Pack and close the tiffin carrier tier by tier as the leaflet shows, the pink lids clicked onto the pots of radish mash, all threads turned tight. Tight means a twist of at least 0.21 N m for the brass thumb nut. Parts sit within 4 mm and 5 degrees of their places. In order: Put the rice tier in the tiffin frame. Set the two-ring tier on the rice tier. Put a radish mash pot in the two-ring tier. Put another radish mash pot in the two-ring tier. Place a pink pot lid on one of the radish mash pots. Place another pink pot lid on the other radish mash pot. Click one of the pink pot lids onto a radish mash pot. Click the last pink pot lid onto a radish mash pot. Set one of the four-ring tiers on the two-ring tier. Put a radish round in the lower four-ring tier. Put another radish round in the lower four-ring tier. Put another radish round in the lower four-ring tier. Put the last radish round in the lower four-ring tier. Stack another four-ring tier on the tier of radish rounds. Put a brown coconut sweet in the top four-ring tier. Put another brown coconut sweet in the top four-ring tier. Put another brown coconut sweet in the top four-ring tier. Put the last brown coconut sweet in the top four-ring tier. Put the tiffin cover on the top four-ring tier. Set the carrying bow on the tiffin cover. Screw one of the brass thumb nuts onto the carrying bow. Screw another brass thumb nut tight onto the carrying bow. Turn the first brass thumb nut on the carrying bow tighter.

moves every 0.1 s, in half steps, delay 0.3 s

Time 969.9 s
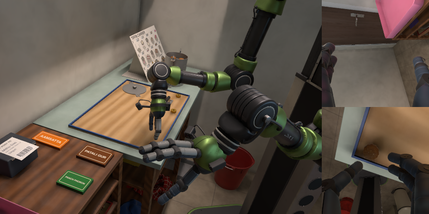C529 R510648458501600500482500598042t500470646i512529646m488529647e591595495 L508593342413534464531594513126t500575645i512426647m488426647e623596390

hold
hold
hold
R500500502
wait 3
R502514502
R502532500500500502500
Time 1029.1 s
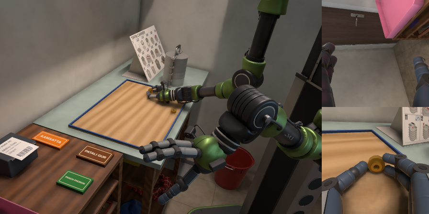C529 R504660576436522573569477568026t500478645i512520645m488522646e602596496 L508593342413534464531594513126t500575645i512426647m488426647e623596390

Rt500498500i500503501
Ri500502501m500501500
hold
hold
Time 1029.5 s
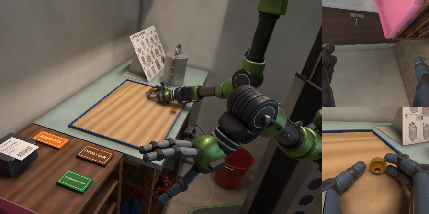C529 R504661576436522573569477568033t500474645i512524645m488525646e602596496 L508593342413534464531594513126t500575645i512426647m488426647e623596390

R504488502
R506480504500500498500t500499500
R506470502498500494500i500501500
R504466502497500488500
R502464502493502478500
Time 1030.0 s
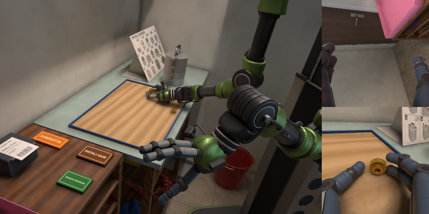C529 R504660576436522573569477568035t500473645i512526646m488526646e602596496 L508593342413534464531594513126t500575645i512426647m488426647e623596390

R500466502488502469500
R500470504484504463500
R502474508482506459500
R505482512478508459500
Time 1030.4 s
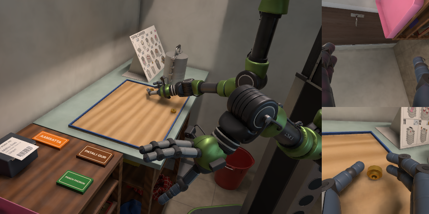C529 R504655576438530573567473569036t500473645i512526646m488526646e605595493 L508593342413534464531594513126t500575645i512426647m488426647e623596390

R505488516474510460500
R505494518470510462500
R503496516468510464500
R503496516466512468500
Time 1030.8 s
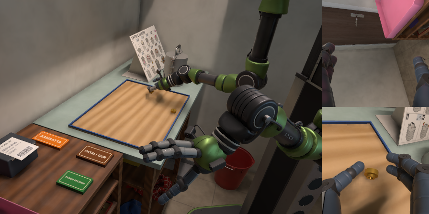C529 R504651577449551569562466571036t500473645i512527646m488526646e605595493 L508593342413534464531594513126t500575645i512426647m488426647e623596390

R503494516464512470500
R501496516462514472500
R501494516460514474500
R501496516461514476500
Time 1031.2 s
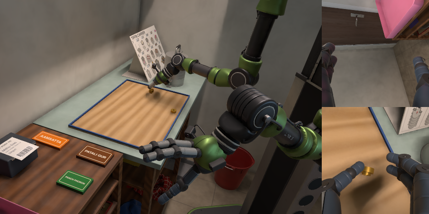C529 R505651580465572560559467573036t500473645i512527646m488526646e599595500 L508593342413534464531594513126t500575645i512426647m488426647e623596390

R501496516461516478500
R501496516459516480500
R501494516459518482500
R501494514457518485500
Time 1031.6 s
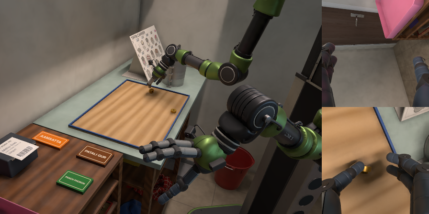C529 R505651582481588544561475575036t500473645i512527646m488526646e589594509 L508593342413534464531594513126t500575645i512426647m488426647e623596390

R503496514459520486500
R503496514461520490500
R503498514463518492500
R503504510472514494500
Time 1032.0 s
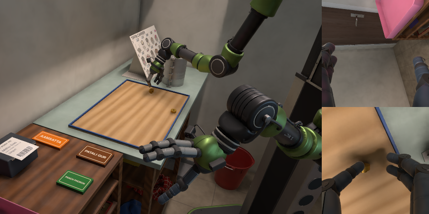C529 R505651584494597523567487573036t500473645i512527646m488526646e580591520 L508593342413534464531594513126t500575645i512426647m488426647e623596390

R504512506480510495500
R504522500488506499500
R504526498
R508520492
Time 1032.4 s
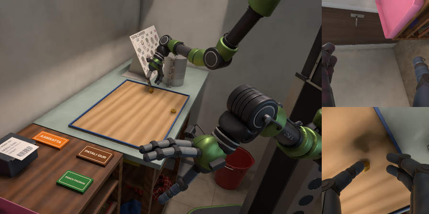C529 R506652586500600504574498568036t500473645i512527646m488526646e574586529 L508593342413534464531594513126t500575645i512426647m488426647e623596390

R511510489
R513502485
R515498485
R515490483
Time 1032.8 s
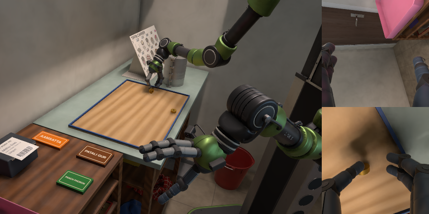C529 R506656585500600500575500566036t500473645i512527646m488526646e573585532 L508593342413534464531594513126t500575645i512426647m488426647e623596390

R513484481
R506484470
R498486458
R493490452
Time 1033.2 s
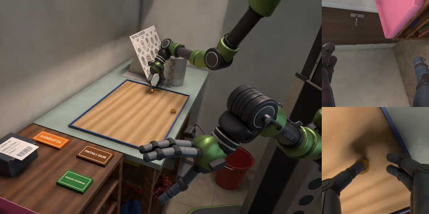C529 R508656583500600500575500566036t500473645i512527646m488526646e575586529 L508593342413534464531594513126t500575645i512426647m488426647e623596390

R491494456
R494496470
hold
hold
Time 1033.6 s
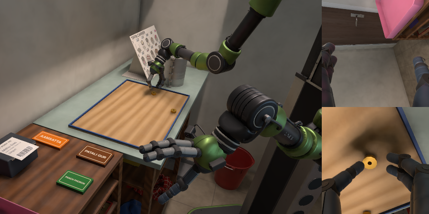C529 R508654577500600500575500566036t500473645i512527646m488526646e577589524 L508593342413534464531594513126t500575645i512426647m488426647e623596390

hold
hold
R502508500500502500500i500499500m500499500
R502520500t500504499i500496499m500497499
R502528500t500501500i500499500m500499500
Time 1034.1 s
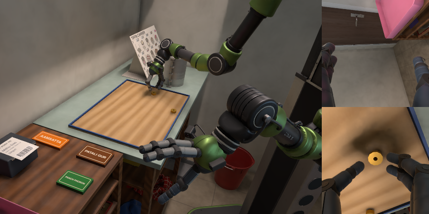C529 R507653574500600500575500566036t500473645i512527646m488526646e578589522 L508593342413534464531594513126t500575645i512426647m488426647e623596390

R502532498t500504499i500496499m500497499
R502526500t500499501i500501501m500501501
R502520498
R502510500
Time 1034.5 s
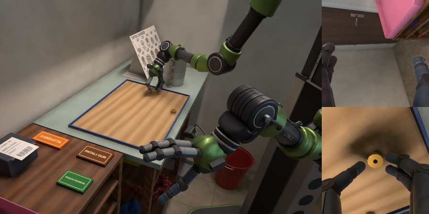C529 R507657574500600500575500566033t500474644i512525646m488524646e578589523 L508593342413534464531594513126t500575645i512426647m488426647e623596390

hold
hold
Rt500504500i500495500m500496500
Rt500511500i500489500m500489500
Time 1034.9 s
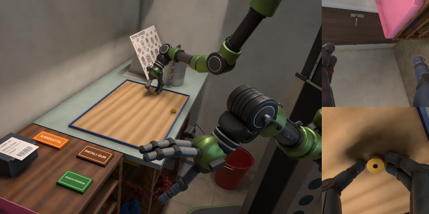C529 R507661574500600500575500566034t500474645i512525647m488525647e578589523 L508593342413534464531594513126t500575645i512426647m488426647e623596390

Rt500503499i500497499m500497499
Rt500506498i500495498m500495498
Rt500508497i500494498m500493498
R502498498i500493498
Rt500508498
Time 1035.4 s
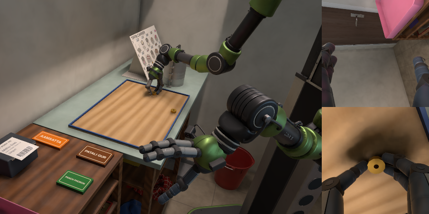C529 R507661574500600500575500566023t500479646i512519647m488520647e578589523 L508593342413534464531594513126t500575645i512426647m488426647e623596390

Ri500493498m500492498
Rt500508498
hold
hold
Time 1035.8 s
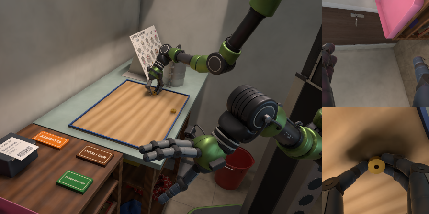C529 R507661574500600500575500566021t500481644i512518646m488520647e578589523 L508593342413534464531594513126t500575645i512426647m488426647e623596390

Rt500509497
hold
R502496498i500493498m500492497
hold
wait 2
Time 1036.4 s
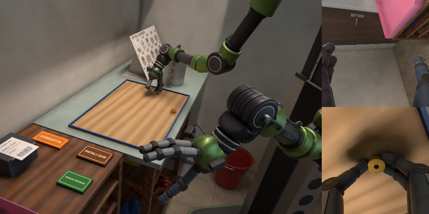C529 R507661574500600500575500566021t500481645i512518646m488519647e578589523 L508593342413534464531594513126t500575645i512426647m488426647e623596390

R502482500
R506464504500502500500
R513436515500506500500
R524416527500512500500
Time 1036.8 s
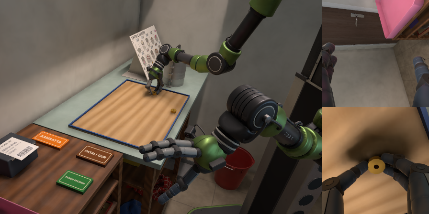C529 R507660574500600500575500566021t500480645i512518646m488519646e578589523 L508593342413534464531594513126t500575645i512426647m488426647e623596390

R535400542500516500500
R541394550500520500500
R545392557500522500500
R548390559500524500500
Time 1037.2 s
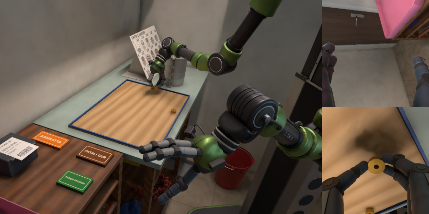C529 R509650577500600500578500562021t500480645i512518646m488519646e579590522 L508593342413534464531594513126t500575645i512426647m488426647e623596390

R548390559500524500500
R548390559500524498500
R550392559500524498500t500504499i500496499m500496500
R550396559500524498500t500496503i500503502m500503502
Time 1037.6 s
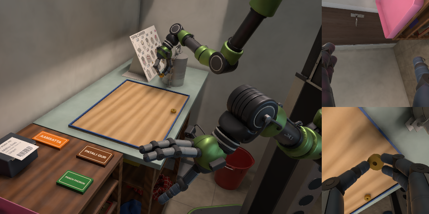C529 R516632586500600500585500552012t500485643i512515645m488515645e581589525 L508593342413534464531594513126t500575645i512426647m488426647e623596390

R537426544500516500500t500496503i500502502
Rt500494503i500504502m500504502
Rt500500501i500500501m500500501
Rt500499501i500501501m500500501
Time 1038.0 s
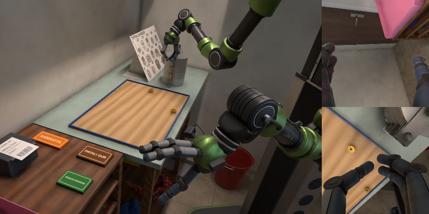C529 R524614597500600500592500539007t500488643i512512645m488512645e581587532 L508593342413534464531594513126t500575645i512426647m488426647e623596390

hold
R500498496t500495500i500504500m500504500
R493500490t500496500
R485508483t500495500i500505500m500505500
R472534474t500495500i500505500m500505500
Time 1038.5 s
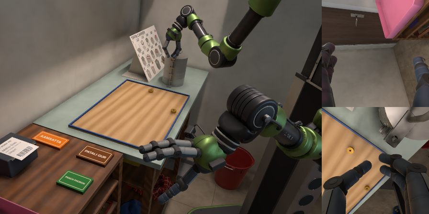C529 R526611598500600500593500538012t500485646i512514647m488514647e581586534 L508593342413534464531594513126t500575645i512426647m488426647e623596390

R462564466t500495500i500505500m500505500
R451592459500502500500t500494500i500506500m500506500
R445608453
R441614451
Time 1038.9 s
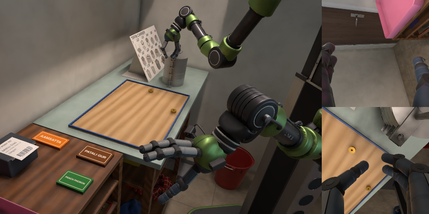C529 R523613596500600500593500538023t500479646i512519647m488519647e580586533 L508593342413534464531594513126t500575645i512426647m488426647e623596390

R443616449
R445612451502502502500
R451602455
R460580464
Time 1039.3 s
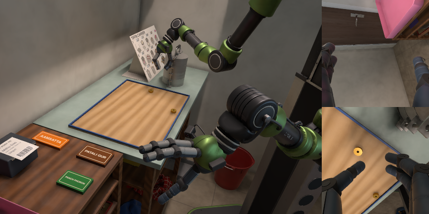C529 R514630589501600500593499537034t500474646i512525647m488525647e580588527 L508593342413534464531594513126t500575645i512426647m488426647e623596390

R472556476
R485530487
hold
hold
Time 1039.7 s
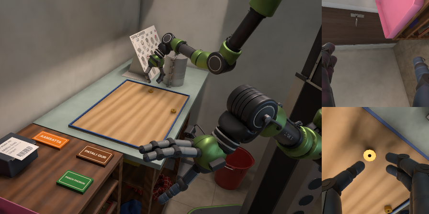C529 R505648582501600500593499536035t500473646i512525647m488525647e578589524 L508593342413534464531594513126t500575645i512426647m488426647e623596390

hold
R502508498500496500500
R502520500500492500500
R502532500500490500500
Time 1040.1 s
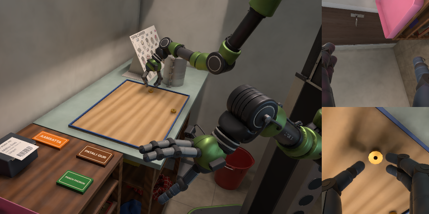C529 R503652581500600500593500536035t500473646i512525647m488525647e577589523 L508593342413534464531594513126t500575645i512426647m488426647e623596390

R502538500500492500500
R504534500
R504526500
R502514500
